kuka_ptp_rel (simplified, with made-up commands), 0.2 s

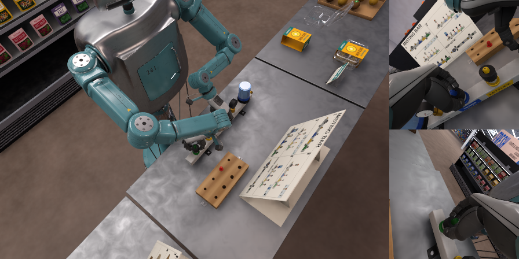R joints 81 12 -104 75 101 -103 -150, 391 -120 88, 0 0 -100, -83 -56 0, 29, tips 15 25 125, 21 69 125, 4 69 125. L joints 44 23 -74 119 8 -103 83, 390 59 89, 0 0 -100, -99 -14 0, 30, tips 15 -24 124, 22 -69 125, 4 -69 125. Torso joints 400. Base. Camera 775 -449 1049, -39 35 -85, 76 64 -9

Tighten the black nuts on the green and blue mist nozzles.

R: PTP_REL {A1 -0.11, A2 -0.02, A3 0.03, A4 -0.13, A5 0.05, A6 0.08, A7 0.21}
R: GRIP(11.6)
R: SET_thumb({thumb_x 0.0, thumb_y 1.3, thumb_z 0.0})
R: SET_index({index_x 0.5, index_y -0.3, index_z 0.1})
R: SET_middle({middle_x 0.0, middle_y -4.2, middle_z 0.0})
L: PTP_REL {A1 0.07, A2 0.04, A3 -0.02, A4 -0.14, A5 0.23, A6 0.24, A7 -0.32}
L: GRIP(22.8)
L: SET_thumb({thumb_x 0.3, thumb_y -2.1, thumb_z 0.0})
L: SET_index({index_x 0.0, index_y 3.4, index_z 0.0})
L: SET_middle({middle_x 0.0, middle_y 3.1, middle_z 0.0})
